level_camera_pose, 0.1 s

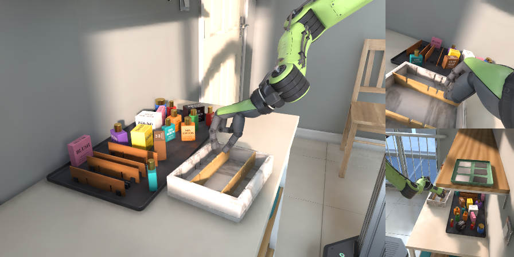R 68 336 634, -27 95 -14, -81 -15 56, 12, tips 15 34 124, 24 60 126, 6 60 126, -10 42 62. Base. Camera 1189, -1 41 91, 100 1 0
R517584409473595486419485556012t500500500i500500500m500500500r500500500 B500500500

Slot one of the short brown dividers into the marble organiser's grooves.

R515579408469594488421481559011i500499499r500499503
